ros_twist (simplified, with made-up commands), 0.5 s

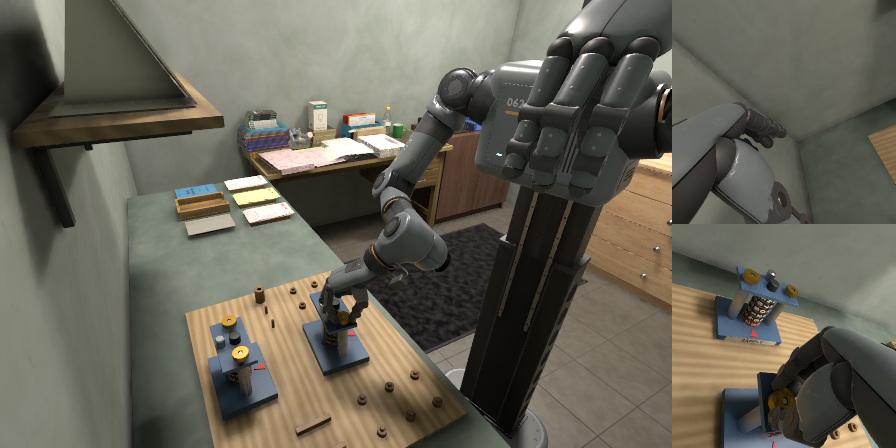R 529 -138 145, 2 1 -100, 62 -78 1, 18, tips 15 30 123, 25 63 124, 6 67 125, -14 43 57. L 582 180 585, -1 0 -100, -100 -1 1, 96, tips 17 13 122, 29 -106 123, 6 -107 125, -18 -107 121. Base. Camera 917 281 674, -57 -66 -48, -76 65 1

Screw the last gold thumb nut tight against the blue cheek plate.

right_twist: {linear: {x: 0.002, y: -0.003, z: 0.002}, angular: {x: 0.00, y: 0.00, z: -0.09}}
right_gripper: {position: 0.003}
right_thumb: {thumb_x: 0.000, thumb_y: 0.000, thumb_z: 0.000}
right_index: {index_x: 0.000, index_y: 0.000, index_z: 0.000}
right_middle: {middle_x: 0.000, middle_y: 0.000, middle_z: 0.000}
right_ring: {ring_x: 0.000, ring_y: 0.000, ring_z: 0.000}
left_twist: {linear: {x: 0.000, y: 0.000, z: 0.000}, angular: {x: 0.00, y: 0.00, z: 0.00}}
left_gripper: {position: 0.096}
left_thumb: {thumb_x: 0.000, thumb_y: 0.000, thumb_z: 0.000}
left_index: {index_x: 0.000, index_y: 0.000, index_z: 0.000}
left_middle: {middle_x: 0.000, middle_y: 0.000, middle_z: 0.000}
left_ring: {ring_x: 0.000, ring_y: 0.000, ring_z: 0.000}
cmd_vel: {linear: {x: 0.000, y: 0.000}, angular: {z: 0.000}}
